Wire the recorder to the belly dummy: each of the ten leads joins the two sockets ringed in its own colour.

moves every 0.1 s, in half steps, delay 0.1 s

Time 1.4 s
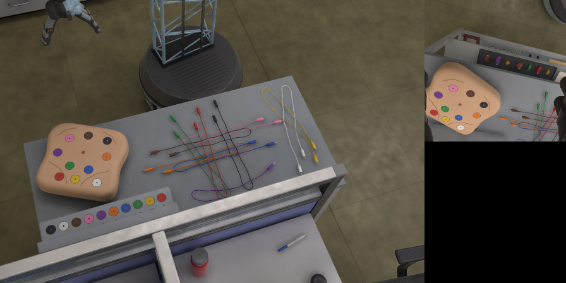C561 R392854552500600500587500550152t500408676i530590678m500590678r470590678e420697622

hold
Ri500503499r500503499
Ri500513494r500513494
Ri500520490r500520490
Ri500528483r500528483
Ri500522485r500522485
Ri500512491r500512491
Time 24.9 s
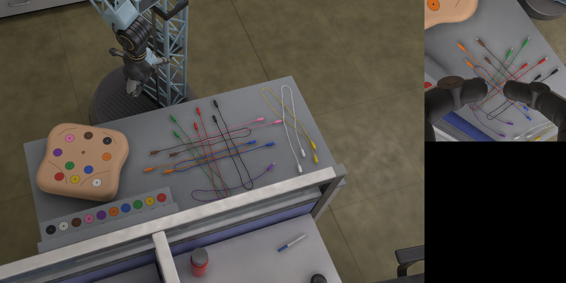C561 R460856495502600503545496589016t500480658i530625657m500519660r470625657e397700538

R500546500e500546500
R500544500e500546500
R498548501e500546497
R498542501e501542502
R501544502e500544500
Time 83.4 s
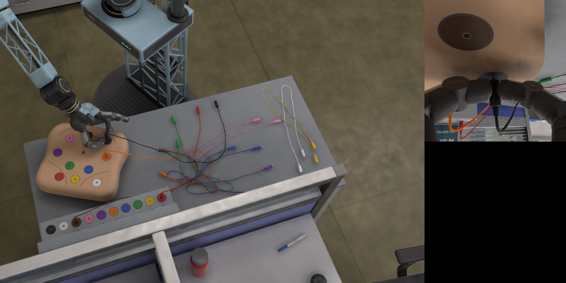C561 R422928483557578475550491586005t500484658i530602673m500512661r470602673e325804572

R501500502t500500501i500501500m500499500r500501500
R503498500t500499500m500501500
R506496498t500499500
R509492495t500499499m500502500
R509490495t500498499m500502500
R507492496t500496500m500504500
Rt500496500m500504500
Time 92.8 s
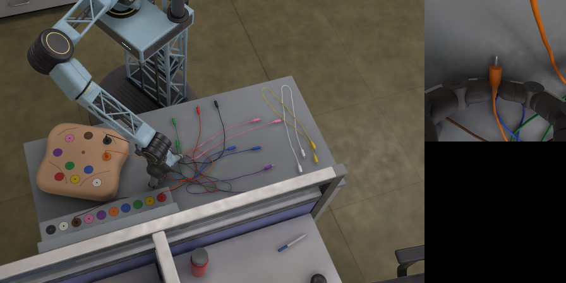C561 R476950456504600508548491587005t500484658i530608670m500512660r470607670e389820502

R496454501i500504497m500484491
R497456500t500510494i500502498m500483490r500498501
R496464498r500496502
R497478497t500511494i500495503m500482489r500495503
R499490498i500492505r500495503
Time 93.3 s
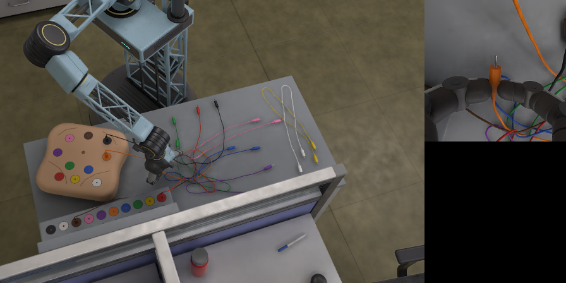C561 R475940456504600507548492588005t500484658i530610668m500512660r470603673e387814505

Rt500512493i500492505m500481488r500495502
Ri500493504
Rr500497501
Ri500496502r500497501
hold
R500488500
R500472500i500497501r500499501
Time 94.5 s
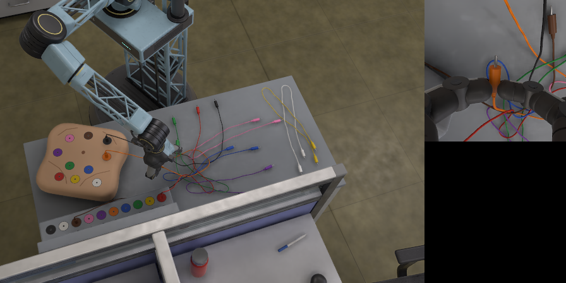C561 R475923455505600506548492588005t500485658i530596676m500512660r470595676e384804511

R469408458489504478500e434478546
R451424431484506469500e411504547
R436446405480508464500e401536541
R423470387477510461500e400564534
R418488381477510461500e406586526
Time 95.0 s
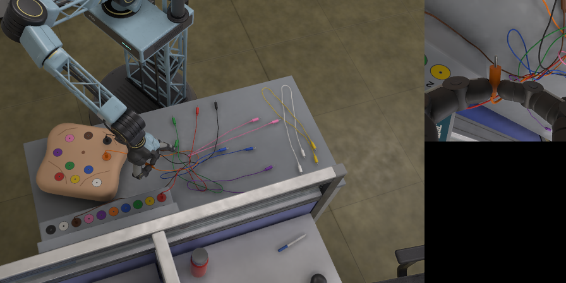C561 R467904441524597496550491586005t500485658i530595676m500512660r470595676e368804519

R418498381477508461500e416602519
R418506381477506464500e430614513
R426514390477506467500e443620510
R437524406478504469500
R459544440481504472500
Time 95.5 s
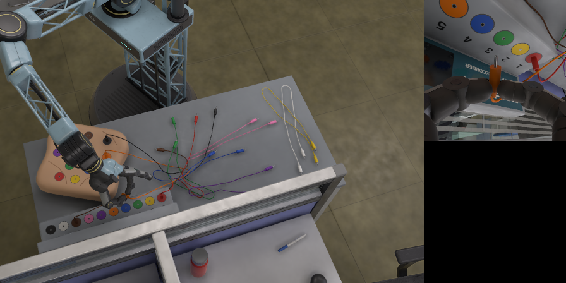C561 R446904409554581476552490585005t500485658i530595676m500512660r470595676e348835523

R482564476482502476500
R497566500486502483500
R499554508492502491500
R498532504
R500514503499500498500
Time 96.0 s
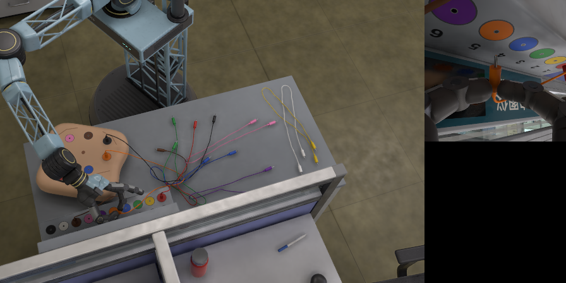C561 R442917404565568467552491585005t500485658i530595676m500512660r470595676e342852527

hold
hold
hold
hold
hold
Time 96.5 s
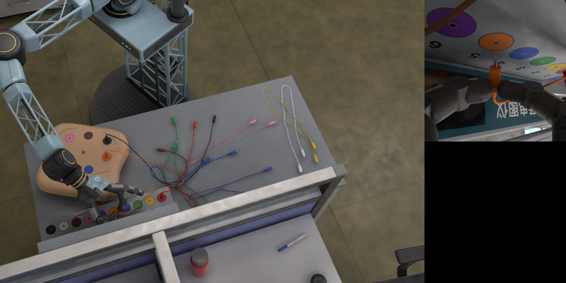C561 R442918404566568467552491585005t500485658i530595676m500512660r470595676e341853527

R497508503
R495516504
R492518507
R492512507
R494506505
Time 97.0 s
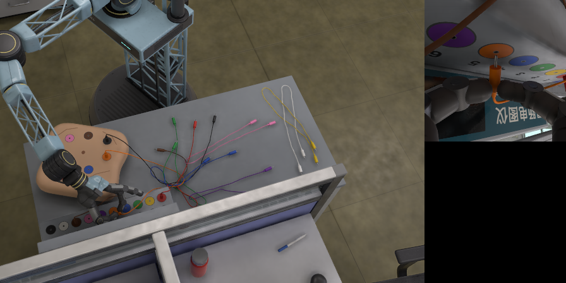C561 R441920405566568467552491585005t500485658i530595676m500512660r470595676e341854527

hold
hold
hold
R497500503t500510494m500483490e497508503
R492498507t500509495m500485491
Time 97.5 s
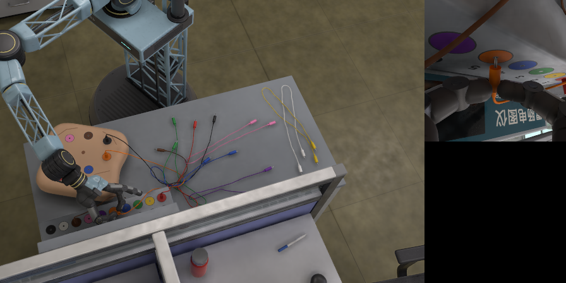C561 R441921405565568467552491585005t500485658i530595676m500512660r470595676e340855528

R489496509m500486492
R485494513t500508495m500487492
R482494513501500502500m500488493
R482494516
R485496513t500508495
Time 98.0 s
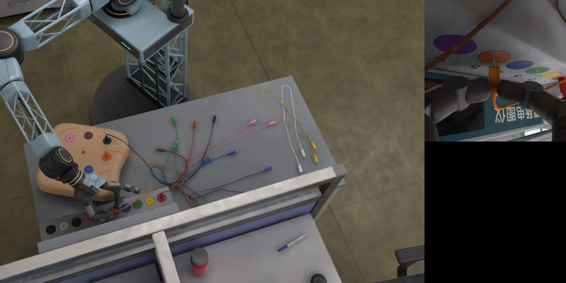C561 R438919407565568467552492585005t500484659i530595676m500512660r470595676e338854531

R486498512501500502500m500489494
hold
hold
hold
hold
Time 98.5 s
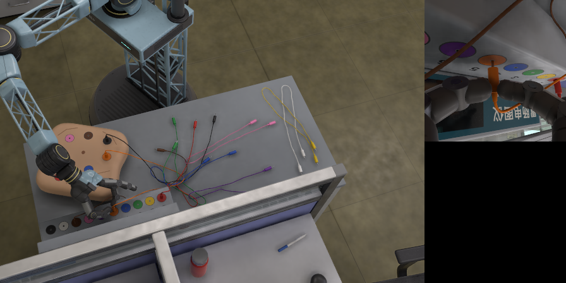C561 R436919409565569467552492585005t500484658i530595676m500512661r470595676e336853532

R497504503t500512493i500503498m500482489r500503498
R495508504t500511493m500483489
Rt500504498i500501500m500494497r500501500
R500504503t500499500i500498501m500501500r500498501
R501502502
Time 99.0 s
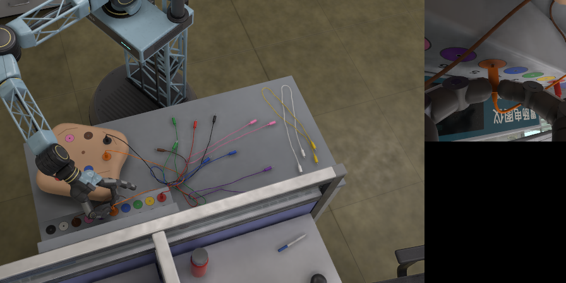C561 R435920409565569467552492585005t500484658i530597675m500512661r470597675e336854532

Rt500498500m500501500
Rt500498500m500502500
Rt500496500m500504500
Rt500497500i500507497m500504500r500507497
Rt500498500i500516491r500516491
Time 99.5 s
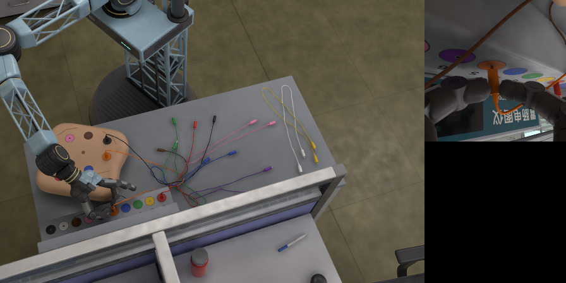C561 R435920409565569468552492585011t500481658i530595676m500515661r470595676e336854532

Ri500517491r500517491
R502500499i500516490m500500499r500516490
R505502496t500501500i500515489r500515489
R506504495i500511491r500512491
R509504495i500508493
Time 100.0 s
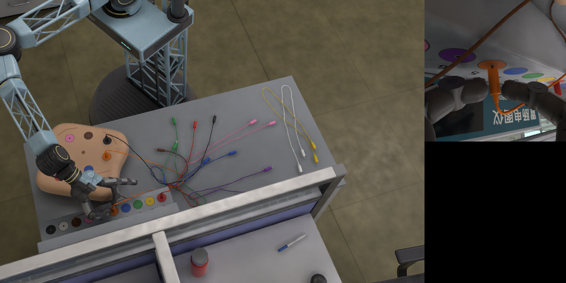C561 R436920409565569468552492585013t500480658i530618662m500517660r470618662e337854532

R509504495r500504496
Ri500502498
R502500499
Rt500502500m500498500r500501499
Rt500505500m500495500
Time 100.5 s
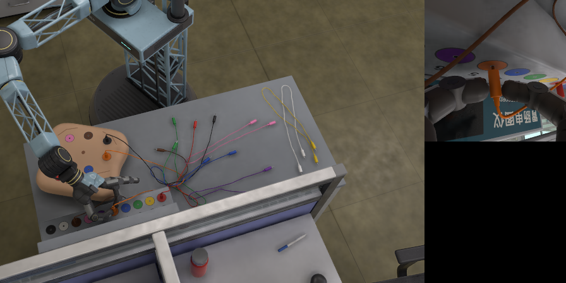C561 R437921408565569468552492585012t500481658i530624657m500517660r470624657e338854531

hold
Rt500502498m500496497r500500501
R500500500t500508494i500495504m500485491r500496503
Rt500515490i500493506m500475483r500493506
R500500500t500517489i500492506m500473482r500493506
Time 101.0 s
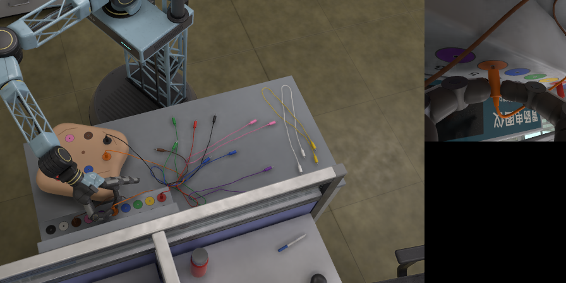C561 R437921408565569468552492585007t500483658i530621660m500513659r470621660e338854531

R500504503t500518488i500492506r500492506
R500508503t500519488i500492506r500492506
R500514503i500492505r500492506
R500518503i500492505r500492505
R500520503i500492505r500492505
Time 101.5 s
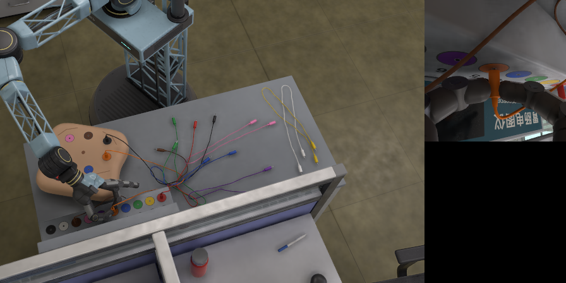C561 R437922408565569467552492585006t500484658i530610668m500513659r470611668e338855531

R500518503i500492505r500492505
R500518503i500492504m500474484r500492505
R500518503503500500500t500518489i500491504m500474483r500492504
hold
hold
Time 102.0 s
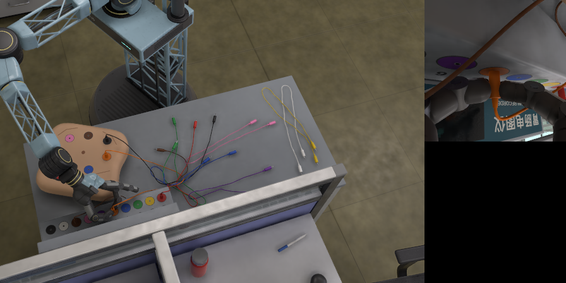C561 R437923408564569467552492585006t500484658i530597675m500513658r470598675e338855530

R500514503i500498502r500497501
R500508503t500514492i500499501m500479488r500498501
R500504503t500505498i500500499m500492497r500501500
R500500503t500499500i500501499m500499500
R501500502m500501500
R501500502t500499499
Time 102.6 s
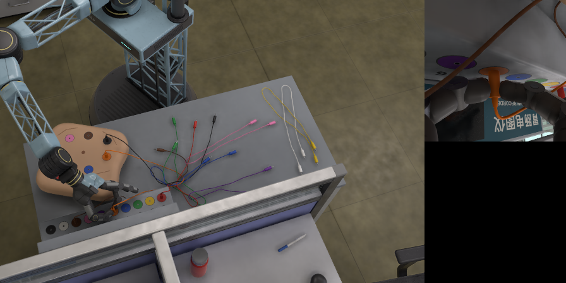C561 R437923408564569468552492585008t500482658i530595675m500514659r470597675e338855530

hold
Rt500497500i500501499m500502500r500501499
R500500500m500503500
Rt500497500
R500498500t500499500i500504498r500504498
R495486504i500512494r500514492
R491470508501502502500i500520489r500519488e491490511
R488448510504508507500i500516490m500501501r500518488e495456507
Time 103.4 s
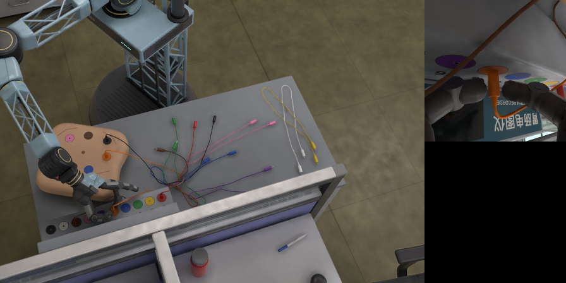C561 R436921408564569468552491585016t500479658i530604671m500517659r470606670e337853531

R489434509510514515500i500512491r500513490e505410503
R506430519517522523500i500509493r500508493e520380496
R520436533524526527500r500505496e535382486
R529448546528530529500i500505497e544392483
R544466560530530529500e558388479
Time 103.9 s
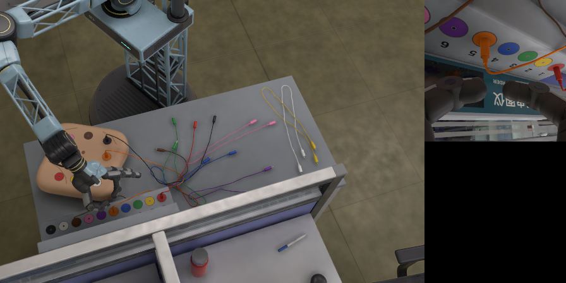C561 R437906414546583468567491574016t500479658i530623658m500518660r470624657e342828530

R558486574533530529500i500501499e576386472
R572496586535532528500e591394464
R579500595539534527500i500502498e599408462
R583506603541536523500i500503497r500500499e598428460
R586514606538538517500e591448464
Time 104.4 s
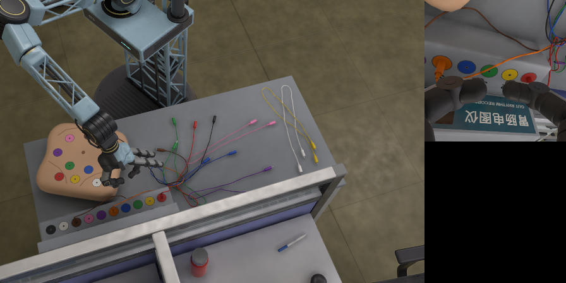C561 R452903435518597485587491549016t500479658i530622659m500518660r470624657e363803523

R582528604532540512500r500501499e575464470
R578540602522542507500e560474477
R574554598513542502500e549478484
R570568593506542500500e545482485
R559578584503540497500
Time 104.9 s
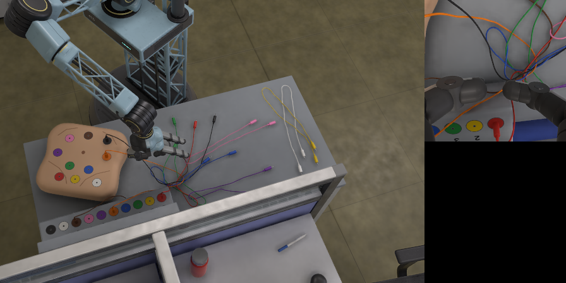C561 R471913461508600500599492512016t500479658i530622659m500518660r470625656e379795518

R553580573502536499500
R544580563502534499500
R540574555502530499500e547506475
R532570549500528497500e543514476
R527570543499526498500e544516475
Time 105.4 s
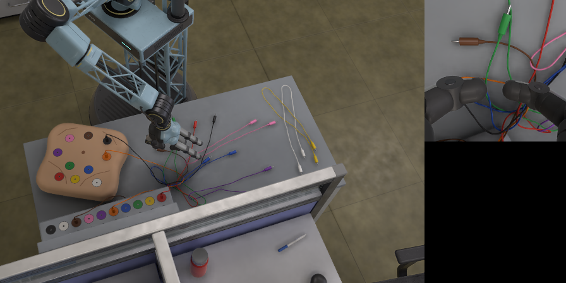C561 R483931477508600499598492484016t500479658i530622659m500518660r470625657e390794514

R520562533500522500500
R512550516500516500500
R501530504500510500500
R500512500
hold
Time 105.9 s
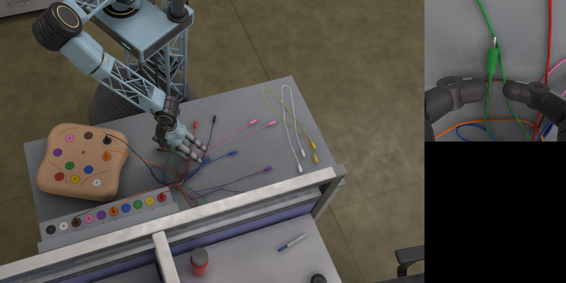C561 R487946483508600497594492466016t500479658i530622659m500518660r470625657e399798508

hold
hold
hold
R502508511500508500500
R503516521500516500500
R504522520
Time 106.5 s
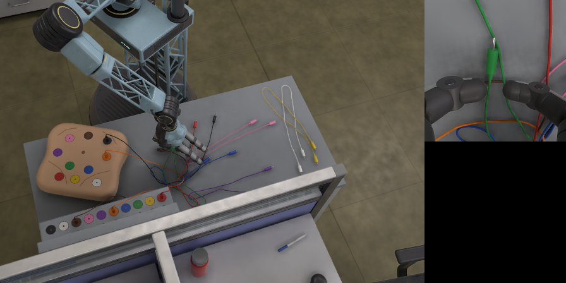C561 R487947485508600497593492463016t500479658i530622659m500518660r470625657e401798508

R502522509
R500516503
hold
hold
Rt500502500i500502498m500498500
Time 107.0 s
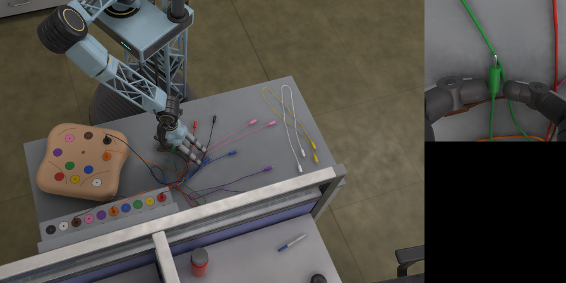C561 R487950487508600496591492460016t500479658i530622659m500518660r470625657e403799507

Rt500505500m500495500
Rt500505500
Rt500504500i500503497m500495500
Rt500504500m500495500
Rt500499500m500495500
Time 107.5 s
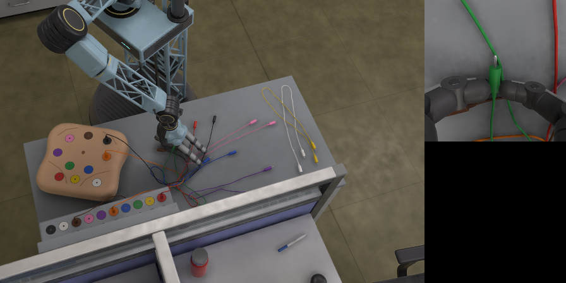C561 R487950487508600497591492460007t500483658i530621660m500513660r470625657e403799507

Rt500501499i500503497m500497498r500498502
Rt500503498i500499500m500495497r500493506
R497500500i500497502r500493506
R493500504i500497502r500492506
R487502506i500499501r500492506
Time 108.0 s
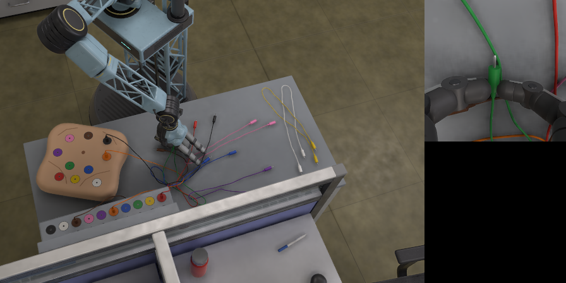C561 R487950487508600497591492460005t500483658i530614666m500512660r470619662e402799507

R488508505r500492506
R493512504i500502498r500492505e492510497
R496512501
Rr500495503
Ri500496503r500497502
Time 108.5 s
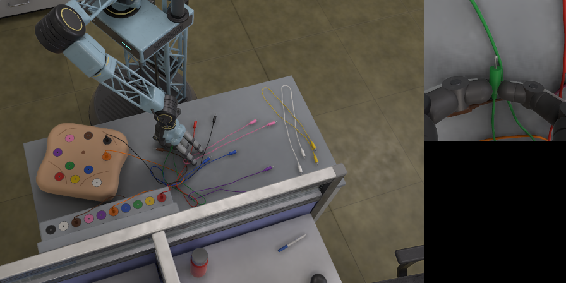C561 R485951487508600496591491460005t500485657i530613666m500513659r470608669e401799507

Ri500494504
hold
Ri500498501
Ri500497501
hold
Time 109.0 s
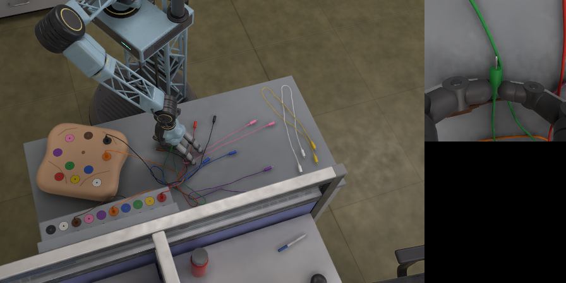C561 R485951487508600496591491460005t500485657i530610668m500513659r470606670e401799507

R496502501i500499501m500494499r500502499
R496492501i500502499r500505497
R494478500i500504498r500506496
R494464500i500504497r500506496
R494460500i500504497
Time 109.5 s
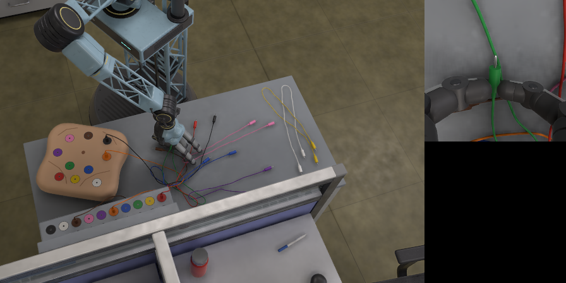C561 R485949487508600496591492460005t500484658i530611668m500512660r470610668e400798508

R494466500r500503498
R497478500
hold
hold
hold
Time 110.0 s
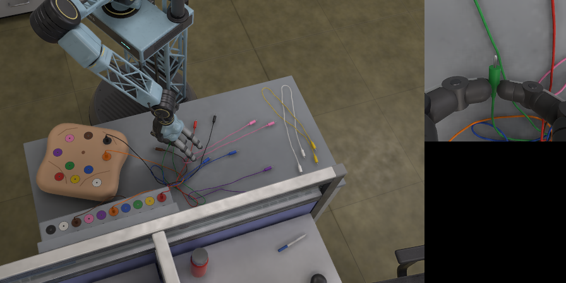C561 R484942487508600496591492460005t500484658i530614665m500512660r470614665e398793512

R500498500
R500484500
R499466498e486484515
R500440500e478470527
R499420498e476458537
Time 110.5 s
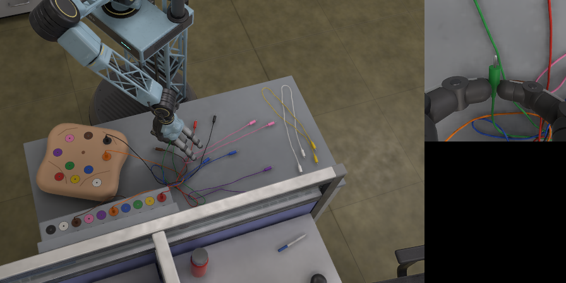C561 R484939487508600496591492460005t500484658i530614665m500512660r470615665e397791513

R497410487496494501500e478452542
R491410471493486504500
R484420445485470505500
R479428423478454505500
R470436401470442505500e461490526
